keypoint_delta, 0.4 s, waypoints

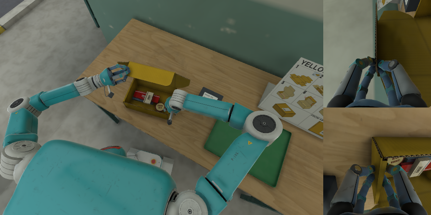R 20 769 319, -14 96 26, -47 -29 83, 10, tips 0 -12 122, 12 0 122, 0 11 122, -15 0 123. L -178 596 433, 94 -8 32, 26 78 -56, 1, tips 0 6 122, 9 0 122, 0 -8 122, -7 0 123. Base. Camera 1632, -3 92 38, 100 4 0

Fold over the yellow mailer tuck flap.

R501500501491497507501503490t499517490i473500480m496472479r531500478 L504538511497458496497462483t499480485i471501477m498527479r527501478 B499500500
